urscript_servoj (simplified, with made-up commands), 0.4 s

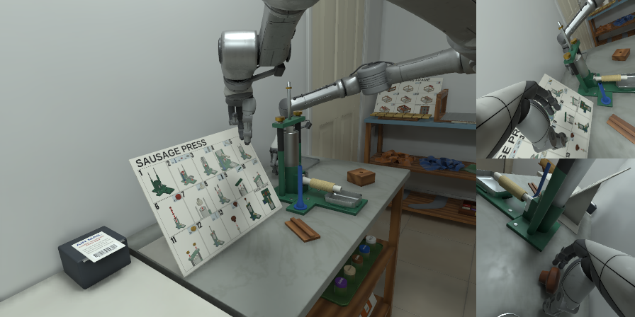R joints 75 28 -84 43 125 -60 -75, 759 -135 773, 1 -10 -100, -3 99 -10, 70, tips 12 7 134, 26 94 136, 7 94 135, -11 43 71. L joints 100 88 -104 123 98 -35 5, 592 302 1023, -1 0 -100, -70 71 1, 45, tips 14 -20 134, 26 -82 136, 6 -81 135, -10 -43 71. Torso joints 692. Base. Camera 108 899 1202, 63 -72 -30, -77 -64 -7
right: servoj([1.3176, 0.4806, -1.4680, 0.7493, 2.1751, -1.0532, -1.3172])
right: rq_move(82)
right: set_thumb([0.012, 0.007, 0.134])
right: set_index([0.026, 0.094, 0.136])
right: set_middle([0.007, 0.094, 0.135])
right: set_ring([-0.011, 0.043, 0.071])
left: servoj([1.7385, 1.5419, -1.8069, 2.1390, 1.7186, -0.6050, 0.0878])
left: rq_move(144)
left: set_thumb([0.014, -0.020, 0.134])
left: set_index([0.026, -0.082, 0.136])
left: set_middle([0.006, -0.081, 0.135])
left: set_ring([-0.010, -0.043, 0.071])
set_torso([0.692])
set_base([0.000, 0.000, 0.0000])

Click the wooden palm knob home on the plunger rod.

right: rq_move(108)
right: set_thumb([0.013, 0.014, 0.134])
right: set_index([0.026, 0.090, 0.136])
right: set_middle([0.007, 0.088, 0.135])
right: set_ring([-0.011, 0.044, 0.071])
set_base([0.000, 0.000, 0.0001])
